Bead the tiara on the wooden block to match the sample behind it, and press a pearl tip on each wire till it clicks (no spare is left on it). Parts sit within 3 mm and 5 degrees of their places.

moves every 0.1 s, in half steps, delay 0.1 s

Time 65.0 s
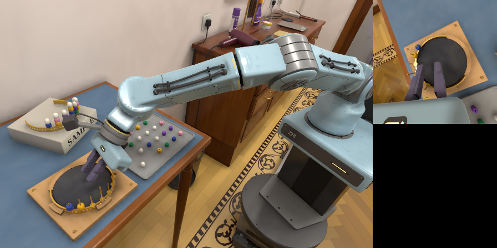C538 R460610346448574457436500577021e562543372

R538514594504498495500e508454521
R538516591505498496500
R537516592505498496500
R535514590502498496500
R535514590502498496500
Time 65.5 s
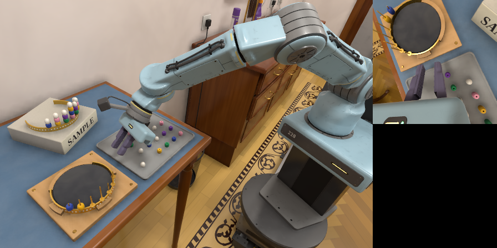C538 R470614371452577458435500576021e563532379

R531512581502498496500
R526512567502498496500
R517508544
R511504526502500499500
R507502513
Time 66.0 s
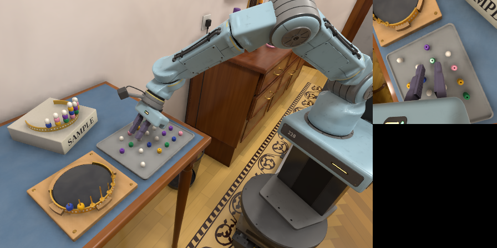C538 R476616386454579459434500575021e562528386

hold
hold
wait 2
R493512493
R486524488
R484530484
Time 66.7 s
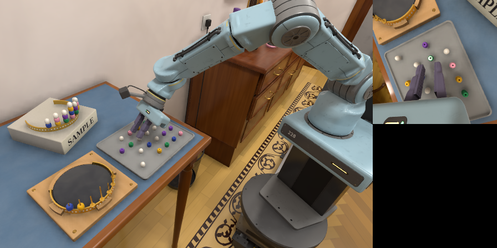C538 R476618386454579459434500575021e561530386

R485526486
R490520490
R493514493
R498506497
hold
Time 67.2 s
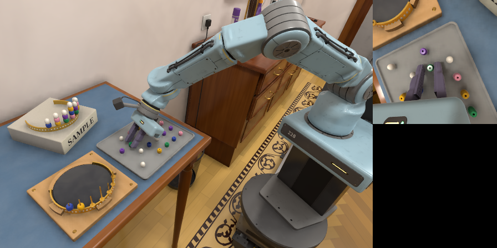C538 R473623383454579459434500575021e559535385

hold
R500500500500500500488
hold
hold
hold
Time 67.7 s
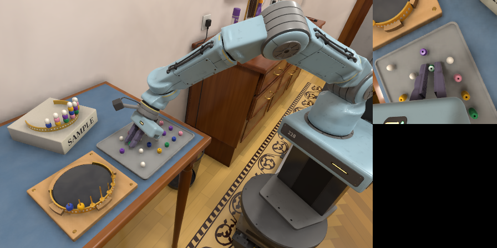C538 R473623383454579459434500575013e559535385

hold
R500500500502500499495
hold
R500500500500500500500
hold
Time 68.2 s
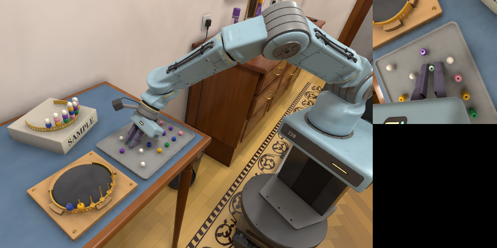C538 R473623383454579460434500575012e559535384

hold
R499484496
R497468485
R491462453
R486464419
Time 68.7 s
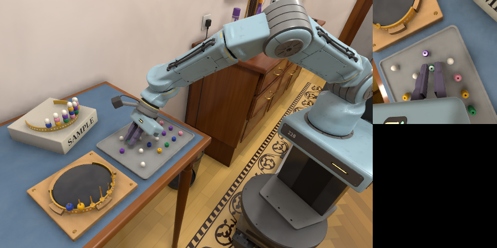C538 R472619381454579460434500575012e561533383

R485464400
R484462398
R482462400
R481462398
R481464398
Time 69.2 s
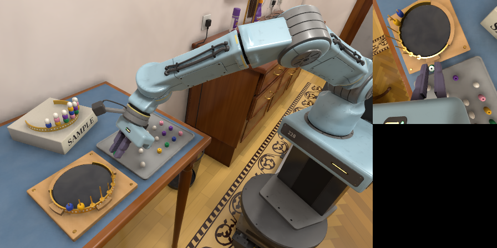C538 R467609354454579460434500575012e566536371

R483466404
R486478412
R489494429
R494510460
R497514485
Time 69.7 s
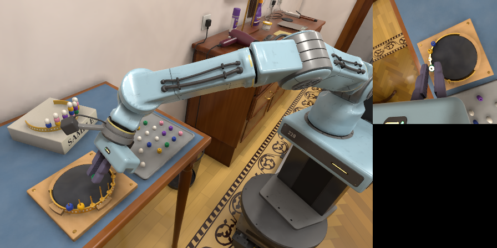C538 R463604331454579460434500575012e565546366

R499510498
hold
R501500502
hold
hold
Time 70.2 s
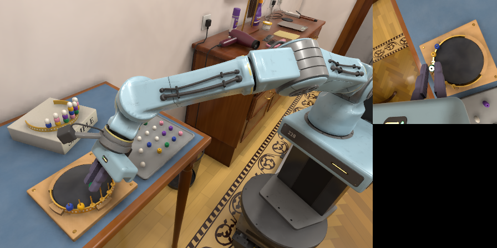C538 R463605331454579460434500575012e565546365

hold
hold
R496506491
R494512482
R495516486
R498514494498500501500
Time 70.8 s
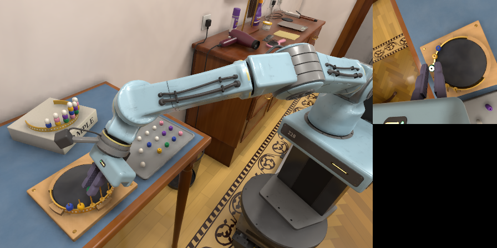C538 R462607328454579460434500575012e564550365

R499514498
R500516500
R500526500
R500534500
R500532500
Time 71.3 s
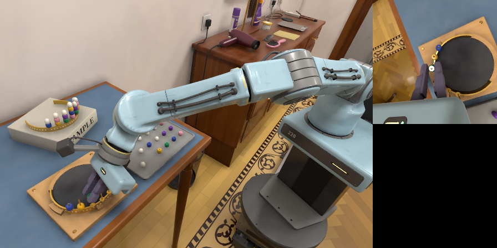C538 R462614328454579459434500575012e564553365

R500524500
R500512500
hold
hold
R500500500500500500510
R500500500500500500508
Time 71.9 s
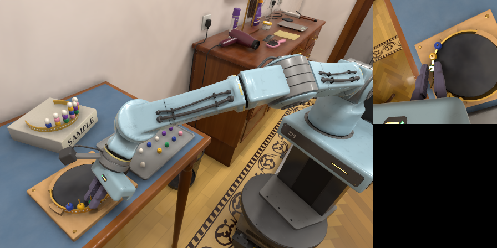C538 R462617328454579459434500575012e563555365

hold
hold
R500498500
R498492501
R498480504
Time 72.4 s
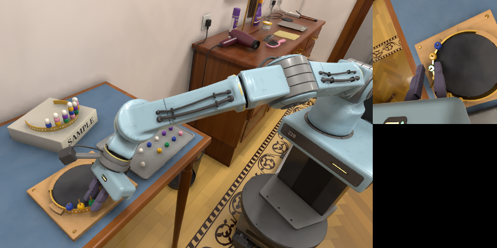C538 R462616328454579459434500575021e563554365

R499456506
R502436513
R508446541502500499500
R512472575502498499500
R515502593502498499500
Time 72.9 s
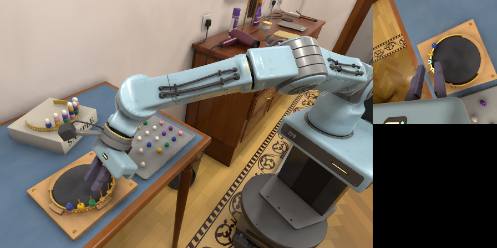C538 R464605338454579459433500575021e565542368

R516520597502498499500
R516528597500496497500
R517530599500496497500
R517530599e488484535
R518528593502498499500
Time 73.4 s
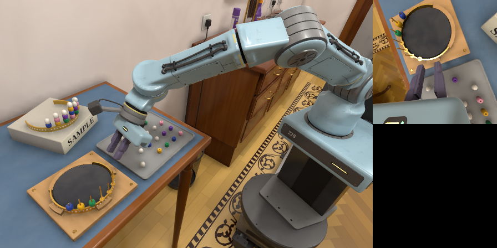C538 R468611364456580459431500573021e563534377

R515524583503498498500
R511518563
R508512541
R503508525500498500500
R500504510
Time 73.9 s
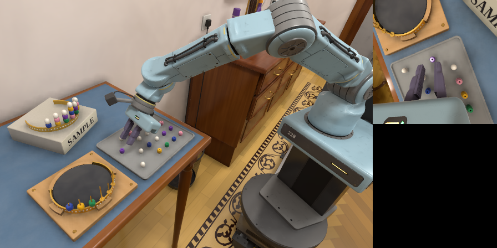C538 R471616379458581459430500572021e561532384

R500502503
hold
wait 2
R494512492
R489524485500500497500
R487530482
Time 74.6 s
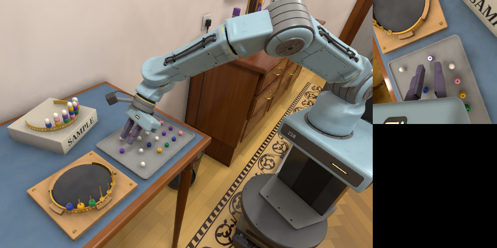C538 R470618379458581459430500571021e560535384

R488528487
R490520490
R494514492
hold
R499502498
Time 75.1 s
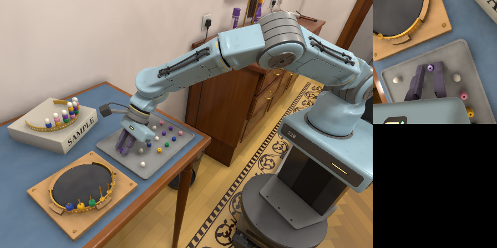C538 R468623376459581459430501571021e558540383

R500500500500500500488
hold
hold
hold
hold
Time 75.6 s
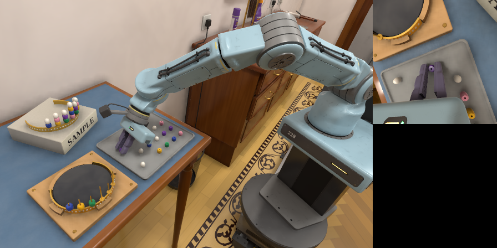C538 R468624376459581459430501571013e558540383

R500500500500500500495
hold
hold
R500486500
R498472494
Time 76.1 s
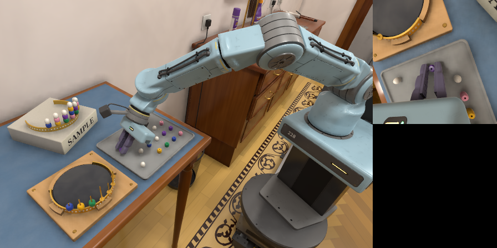C538 R468623376459581459430501571013e558539383

R498460470
R494456440
R492460420
R490466411
R491470408
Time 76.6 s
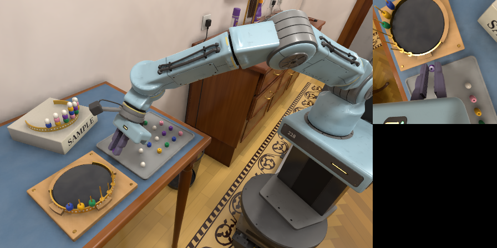C538 R466612360459581459430501571013e562538376

R491470405
R491468405
R492470410
R492478424
R494488443
